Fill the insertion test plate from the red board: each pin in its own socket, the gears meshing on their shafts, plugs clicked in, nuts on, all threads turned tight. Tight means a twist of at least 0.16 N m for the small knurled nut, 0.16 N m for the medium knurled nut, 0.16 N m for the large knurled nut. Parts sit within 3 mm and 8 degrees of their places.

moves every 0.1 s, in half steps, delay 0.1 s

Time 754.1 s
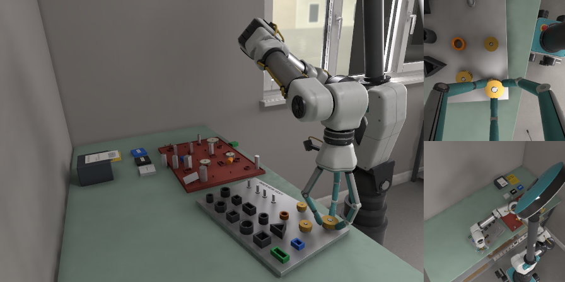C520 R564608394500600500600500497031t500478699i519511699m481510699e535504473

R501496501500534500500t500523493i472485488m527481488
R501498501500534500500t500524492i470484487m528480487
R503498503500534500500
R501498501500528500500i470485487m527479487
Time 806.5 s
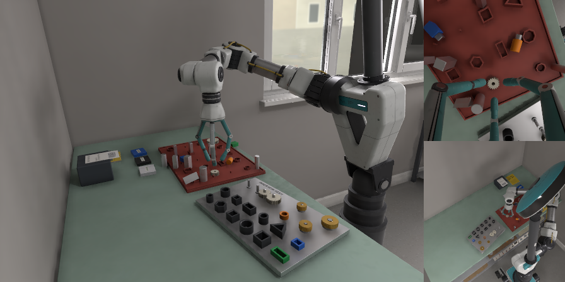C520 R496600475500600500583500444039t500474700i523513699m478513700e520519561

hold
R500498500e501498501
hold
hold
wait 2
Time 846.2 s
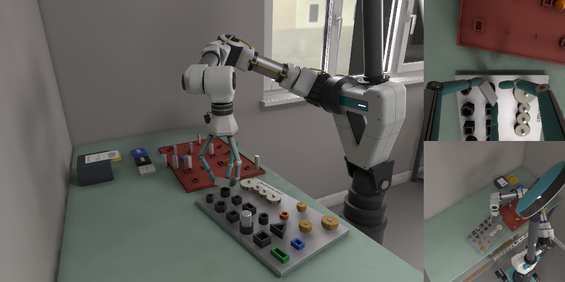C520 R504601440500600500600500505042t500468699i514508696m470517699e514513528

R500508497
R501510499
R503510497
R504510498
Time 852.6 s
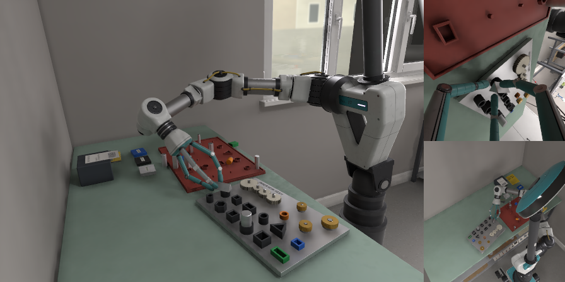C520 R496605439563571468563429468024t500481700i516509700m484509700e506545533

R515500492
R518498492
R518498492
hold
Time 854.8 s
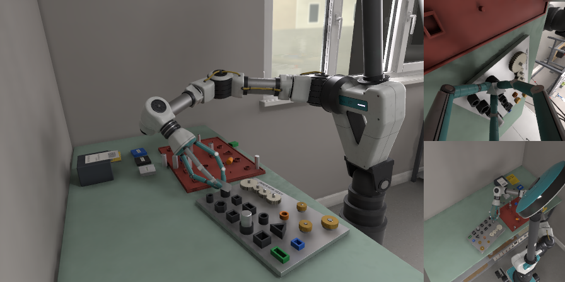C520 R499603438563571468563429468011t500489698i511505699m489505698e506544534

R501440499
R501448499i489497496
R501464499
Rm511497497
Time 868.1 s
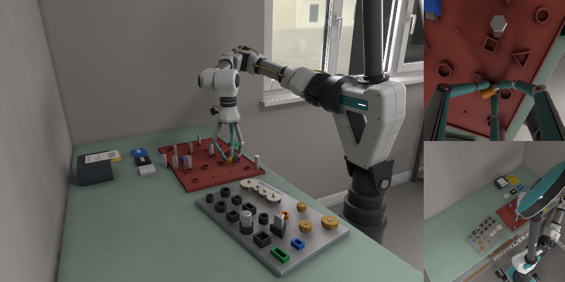C520 R511609499500600500597500526020t500482699i513507699m486509699e534525584

R486434431500450500500e470462441
R480452399500426500500t500505499i495497498e451460411
R475472378500412500500m506494498e440468393
R474498375500408500500e437486387
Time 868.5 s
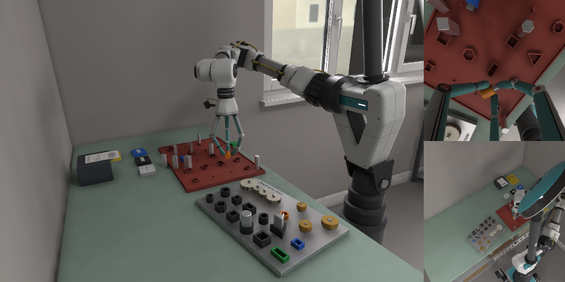C520 R508600489500600500587500550020t500482699i512507699m486508699e530519576

R476516382500414500500t500506498m507493497e442500397
R484534413499436501500e456514426
R491544447497460500500e470522455
R499536475
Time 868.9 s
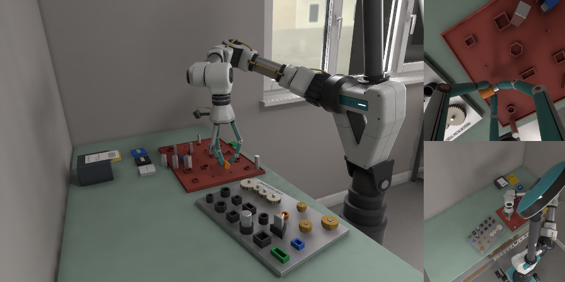C520 R504602472501600501558499581020t500482699i512507699m485508699e521517559

hold
hold
hold
hold
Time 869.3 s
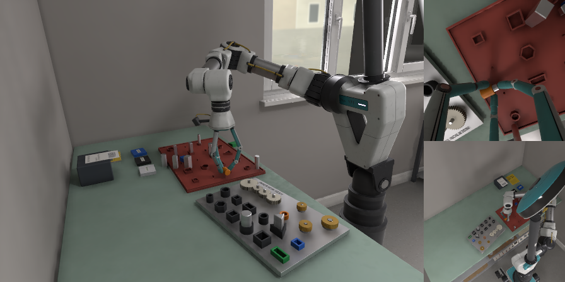C520 R504606470501600500553500585020t500482699i512507699m485508699e519519557

hold
R500500500
R500504503
R499506504
R499508504i497497499m507493497
R500508503501498501500
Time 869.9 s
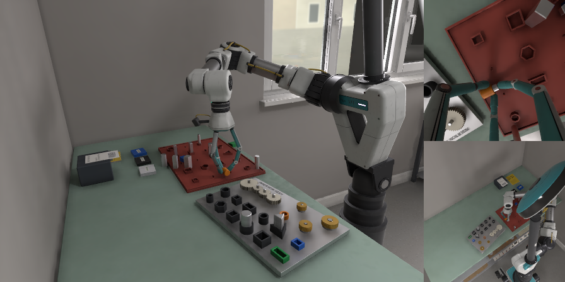C520 R503607470501600499554500584020t500482699i512507699m485508699e519520557

R500510500
R501510499
R501510499500500500500
R503506500
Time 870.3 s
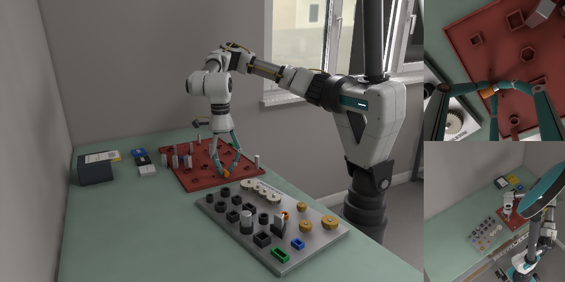C520 R503609471500600500553500585020t500482699i513506699m486508699e518520557

hold
R504500498
hold
hold
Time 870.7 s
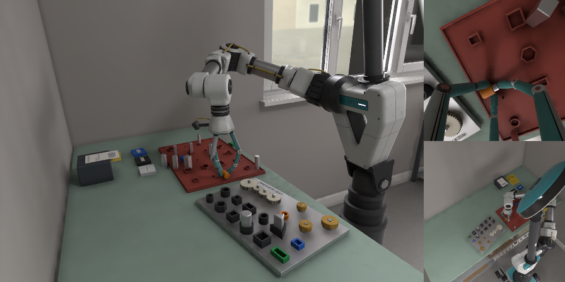C520 R503610471500600500553500585020t500482699i513506699m486508699e518521557

hold
Rt500505499i498498499m505495498
Rt500502500i499499500m502498500
Rt500499500i501500500m499500500
Rt500499500i501501500m499501500
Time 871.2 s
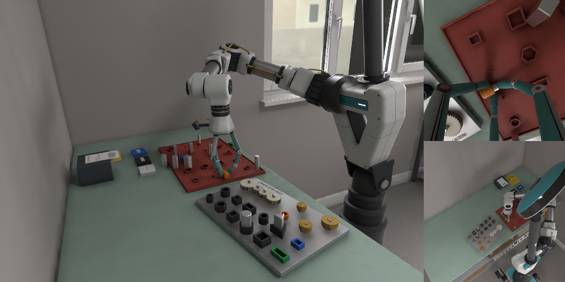C520 R503610471500600500553500585021t500481699i513507699m485508700e518521557

Rt500498500i502501500m498501500
Rt500498500i502501500m498501500
Rt500496500i503502500m497501500
Rt500498500i505503500m496502500
Ri505503500
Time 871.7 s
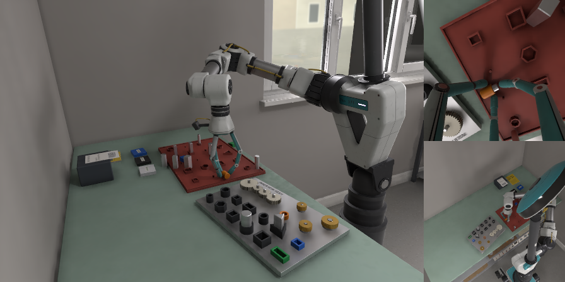C520 R503610471500600500553500585029t500477699i517509699m482510700e518521557

hold
R501494499
R503474497501500501500t500499500i500501500
R505450494507500504500
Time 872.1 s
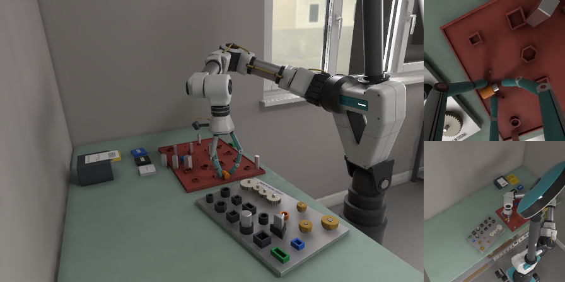C520 R503610471500600500553500585034t500477699i521511699m479511700e518521557

R509438487518500510500
R516440476531500517500
R518454468539500522500e499428381
R519468463545500524500
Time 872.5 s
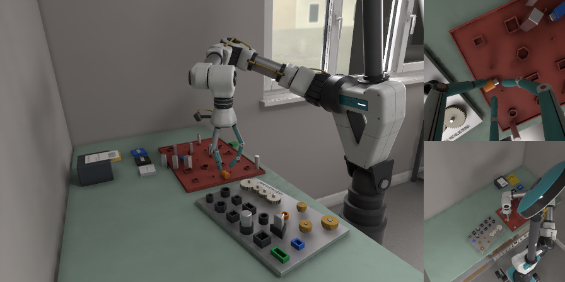C520 R504601469495599509553495584035t500476699i520512699m479511700e518515552

R522478463547500526500
R522486463548500527500
R521492465548500527500
R521498465548500527500
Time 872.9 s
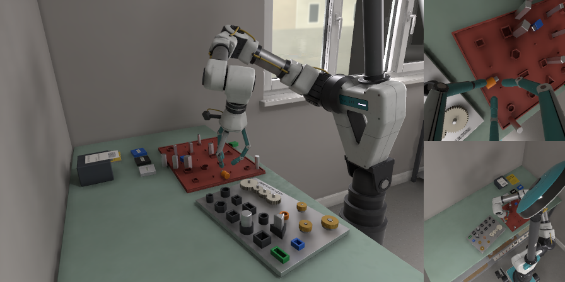C520 R506598465483593534555481581035t500476699i520512699m479511700e519505529

R521500465547500526500
R521502468544500526500
R517502472537500522500
R513502479528500517500
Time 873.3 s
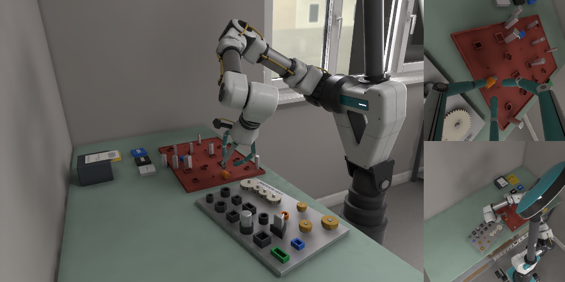C520 R508597462471578555558469575035t500476699i520512699m479511700e522502505

hold
R505500494
hold
R503498500501500501500
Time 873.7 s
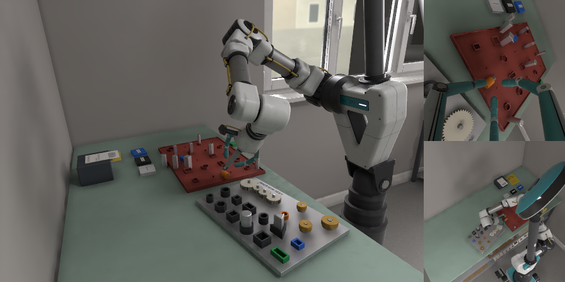C520 R508597460467571562560465572035t500476699i520512699m479511700e524503494

Re503500494
hold
hold
hold
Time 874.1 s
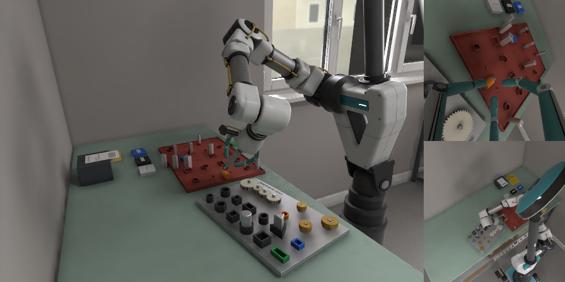C520 R508597460467571563561465571035t500476699i520512699m479511700e525503493

R498512509500498500500
R494524519
R489536528500496500500
R487540529
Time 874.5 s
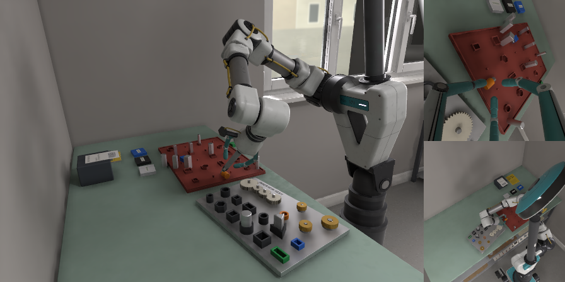C520 R508599462467571562560465572035t500476699i520512699m479511700e524503494

R489538525
R491534522
R495524514
hold
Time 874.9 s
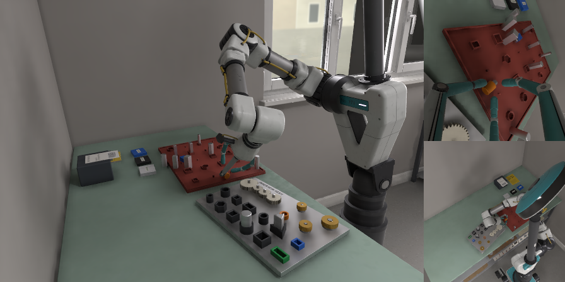C520 R505606466466571562559465573035t500476699i520512699m479511700e521507496

hold
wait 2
R503500500
R503504500
R503506500
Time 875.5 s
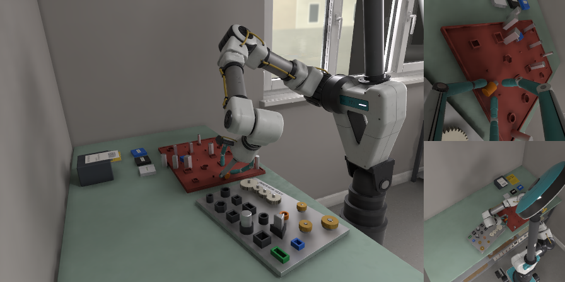C520 R505607467466571562559465573035t500476699i520512699m479511700e521507496

R503510500501502499500
R503510500
R501510501
R500508500
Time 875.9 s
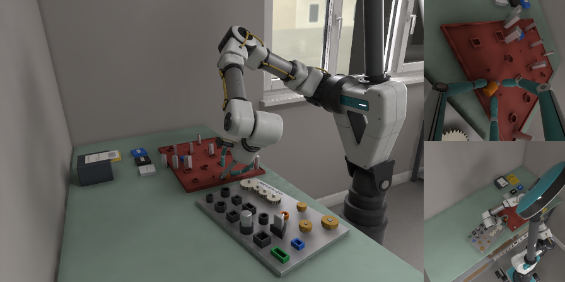C520 R505608467467571562559464572035t500476699i520512699m479511700e521508496

hold
hold
hold
R503500500t500504501i496498500m505497500
hold
